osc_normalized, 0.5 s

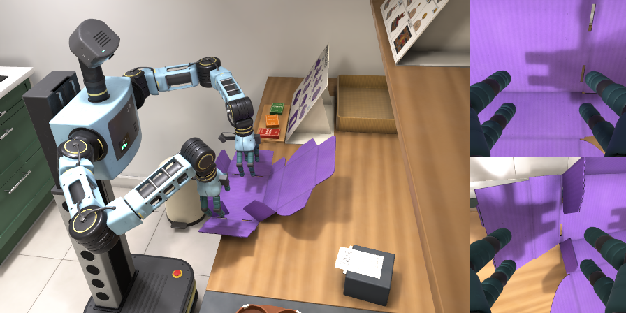R 468 -206 1015, 9 32 -94, 2 95 32, 68, tips 18 -42 131, 19 43 131, -19 42 131, -19 -42 131. L 516 54 951, 9 -1 -100, 3 100 -1, 70, tips 19 43 131, 19 -43 131, -19 -42 131, -19 42 131. Base. Camera 736 -1126 1838, -18 80 -58, 98 18 -6

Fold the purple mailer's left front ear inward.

[0.210, 0.598, -0.141, -0.345, 0.004, 0.003, -0.22, 0.000, 0.000, 0.000, 0.000, 0.000, 0.000, 0.000, 0.000, 0.000, 0.000, 0.000, 0.000, -0.372, 0.528, 0.124, -0.251, 0.096, -0.011, -0.24, 0.000, 0.000, 0.000, 0.000, 0.000, 0.000, 0.000, 0.000, 0.000, 0.000, 0.000, 0.000, 0.000, 0.000, 0.000]
